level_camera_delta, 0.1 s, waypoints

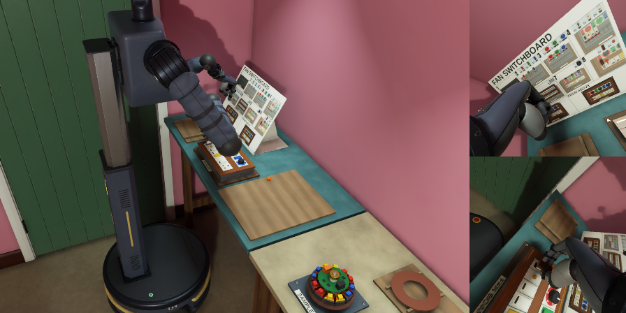R -88 971 1540, 20 97 -14, -41 21 89, 11, tips 16 35 123, 24 61 125, 6 61 124, -10 43 56, -22 42 51. L 0 866 1734, 0 100 0, -86 0 -51, 0, tips 21 -44 80, 18 -46 124, 6 -44 75, -10 -40 66, -22 -39 60. Base. Camera 1853, 2 57 82, 100 -3 0

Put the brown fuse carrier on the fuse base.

R500508500501501500489t502521492i498489497m499490496r500500500l500500500 L500500499500502500500t501499500i499497501m500500500r500500500l500500500 B500500500
